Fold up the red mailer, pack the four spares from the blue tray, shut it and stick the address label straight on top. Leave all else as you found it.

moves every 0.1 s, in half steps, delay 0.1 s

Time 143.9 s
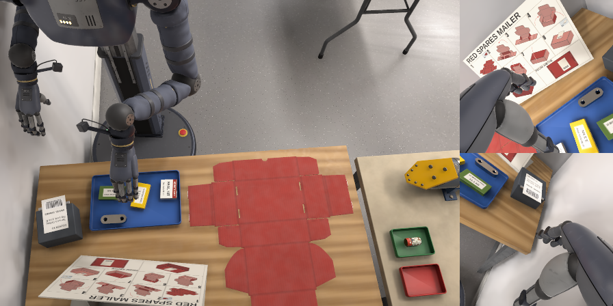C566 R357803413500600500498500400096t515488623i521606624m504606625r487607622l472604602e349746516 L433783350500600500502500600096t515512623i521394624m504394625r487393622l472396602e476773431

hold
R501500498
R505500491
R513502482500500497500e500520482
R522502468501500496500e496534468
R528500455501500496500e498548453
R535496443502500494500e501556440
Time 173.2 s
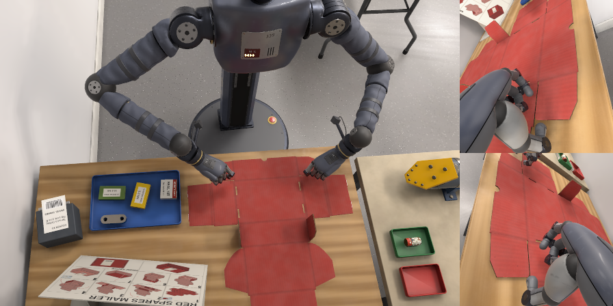C566 R502838375508600497593491465030t516516607i516578607m506544574r490541566l478540560e409774424 L592844383493600496587508549029t516484607i516422607m506457574r490459566l478460560e649797467

R500540500 L500512500
R500526500
R501514498 Lt500501500
L500504500
hold
Rt500499500 Lt501501500
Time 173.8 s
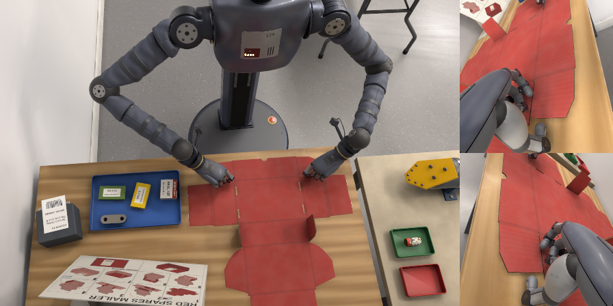C566 R502846375508600497593491465029t516517607i516578607m506544574r490541566l478540560e411778425 L592846383493600495587508549029t515483607i516422607m506457574r490459566l478460560e648798467

hold
R504504501 L493504499
R512504502 L484506500
R515504504 L479506500t501501500
R513504503 L480506502
R509504502 L486506501
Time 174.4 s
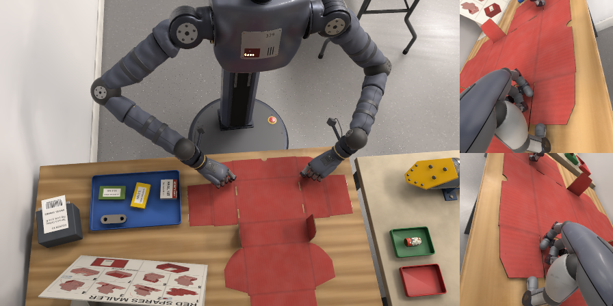C566 R504846376507600497593492465030t515516607i516578607m506544574r490541566l478540560e412779424 L590846382494600495586508550030t515485607i516422607m506457574r490459566l478460560e647799466

R507504501 L489506501
R507496501t502501500 L492498501t503499500
R507486501t503501500 L490488499t504499500
R510474501t503502499 L487476500t504498499
R514466502t503503498 L486466501
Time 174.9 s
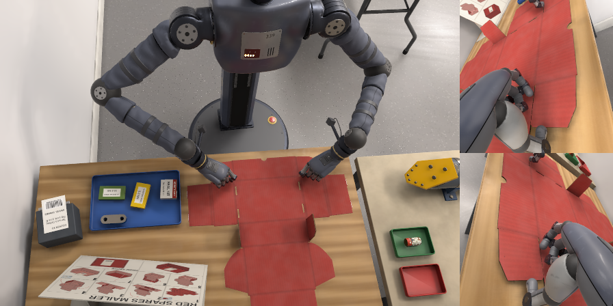C566 R504844375507600497593492465032t514513608i516578607m506544574r490541566l478540560e412779424 L589844382494600496587508549033t515487608i516422607m506457574r490459566l478460560e647799466

R520460504t504504498 L480462502t503496498
R526458504 L473460501t504495497e493506486
R537458503501502496500t505505497 L463460497500498503500
R547460503501506496500t505506497 L453462497502494504500t504494497
R558466502500514494500 L440468494500486506500t504494497
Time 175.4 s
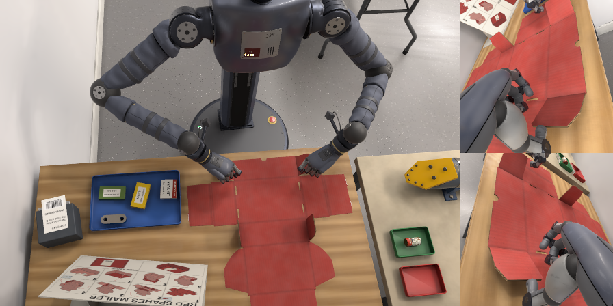C566 R509833376508600496593491465032t515514607i516578607m506544574r490541566l478540560e412778422 L585833382494600495586508550031t515486607i516422607m506457574r490459566l478460560e647799463

R567482502498522493500 L434482491498478509500
R568504497496528492500t503501499e543556492 L434504488495472509500
R564522496496532492500t502498500 L435522487494468508500t501502500
R556540495495534490500t500496501 L442540488494466508500t499504501
R554540496493534489500t499496501 L448544487492466509500t499505501
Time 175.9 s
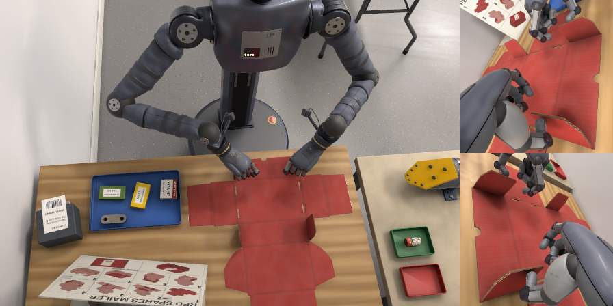C566 R526831376512599492582485445026t519520605i516578607m506544574r490541566l478540560e423789419 L568831379490599490572515568025t519479605i516422607m506457574r490459566l478460560e638807460

R544538501494532492500t498496501 L457540492492470506500t499504501
R536538501492526494500 L464538496493474505500t498504501
R527536499495518496500t498497500 L474536496495482503500
R514528499 L486530498t499503500
R496498499499498502500 L503498500500504500500t499502500
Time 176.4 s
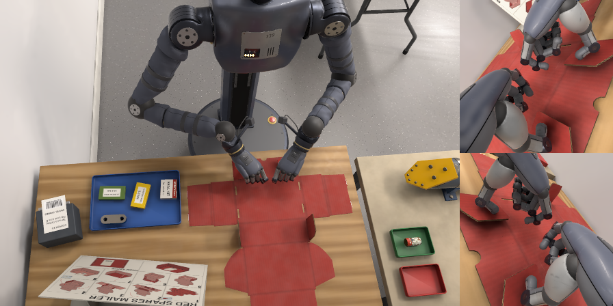C566 R536841375515598485567478429030t517516607i516578607m506544574r490541566l478540560e436806427 L558841377488598482554522581030t517484607i516422607m506457574r490459566l478460560e622817469

R480466499500488503500t499499500 L520464504503512497500
R467452498505478504500 L535452506504522495500e553472469
R459454502506472505500 L542452507507530495500t500500499e562462464
R456450499505470507500 L546448505507530495500t500499499e563454459
R458444493505472507500t500501500 L548442499507526495500t500499500
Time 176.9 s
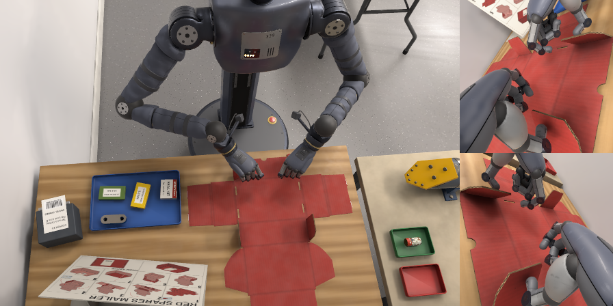C566 R528832376514598489579482441031t516515607i516578607m506544574r490541566l478540560e428797422 L566832378489599488569517571031t516485607i516422607m506457574r490459566l478460560e631811464

R474440481505478507500 L552444489504516495500
R496440468503480505500 L558454475503508497500
R525458453504474508500 L571478463
R549476445505470510500 L586502455504500498500
R561484441505468510500 L593516453
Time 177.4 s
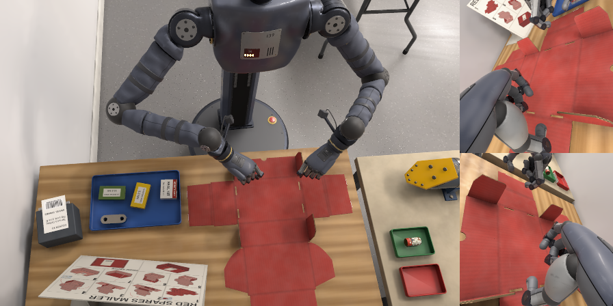C566 R527818367509600495591490461030t516516607i516578607m506544574r490541566l478540560e425783409 L582821373491599492576512563030t516484607i516422607m506457574r490459566l478460560e644800456

R561486441504466511500 L594516454501500498500
R559486443502466510500 L592516457503500497500
R554486449502468510500 L590516456
R534490469500480506500 L590516456500500497500
R512496489 L585514459501500496500
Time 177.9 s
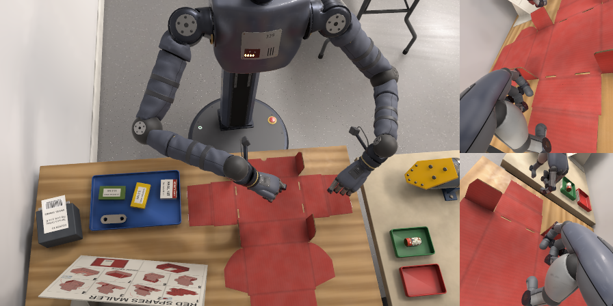C566 R542814353500600500599500490030t516516607i516578607m506544574r490541566l478540560e448779390 L608826360492600494577510564030t516484607i516422607m506457574r490459566l478460560e649794452

L549508476
L514502493
hold
hold
R500542500t499496504i499504506 L499526502
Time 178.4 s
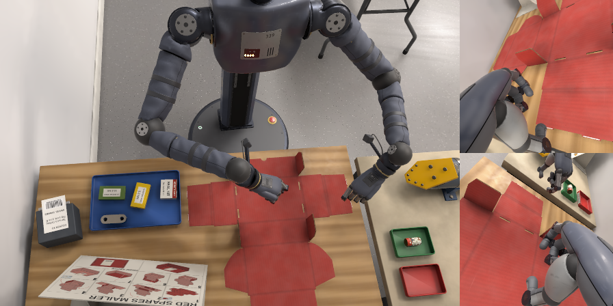C566 R543814352500600500600500491030t516516607i516578607m506544574r490541566l478540560e450778389 L617827356494600495577508564030t516484607i516422607m506457574r490459566l478460560e650792449

R500584500t500492512i499512517 L499550502
R499602502t500484517i500513517 L497560500
R497596500t498486512 L497558500
R497574500t502491506i501506503 L499546502
R500550500t502498501 L499532502
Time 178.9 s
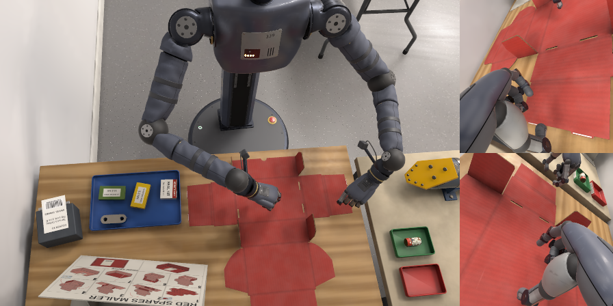C566 R542836352500600500600500491053t515500624i515592625m506544574r490541566l478540560e451786393 L617840356494600495577508564030t516484607i516422607m506457574r490459566l478460560e647796450

R500536500t501498501 L500522500
R500530500t499499500 L500518500
R499528502 L500514500
R496540502t498504500i500498500 L498514499
R493540502t499510501i500493501m500500498r500500498l501500498 L494510498
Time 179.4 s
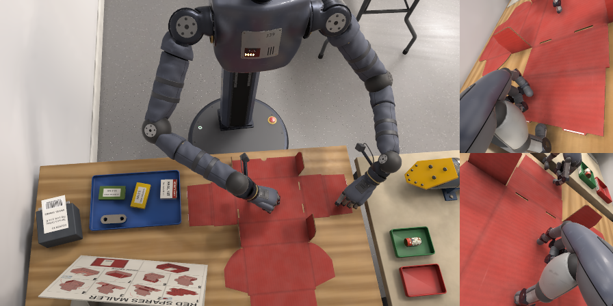C566 R543841352500600499600499490059t517496624i515595626m506544574r490541566l478540560e453789395 L617845357494600494577508564030t516484607i516422607m506457574r490459566l478460560e645798450

R492542501t499517501i500488501m500500497r500500497 L490508494
Rt499516501i500489501m500500497l501500497 L487506494
Rt499514501i501491501m500500497r500500497 L484506494t501499499
Rt499512502i501493501m500500497r500500497l501500498 L485496493t503498499
Rt499510502i501495501m500500497l500500498 L487484494t504497499
